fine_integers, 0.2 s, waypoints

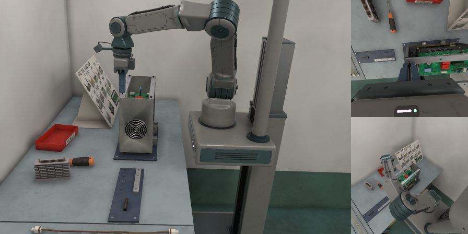R 451 107 280, 1 0 -100, 0 -100 0, 8. Base. Camera 320 1250 639, -6 -92 -38, -100 4 6
45103,10713,27953,31378,-31,84,824,0,0,0

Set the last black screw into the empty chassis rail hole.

45227,10795,27464,31305,-5,32,714,10,0,-1
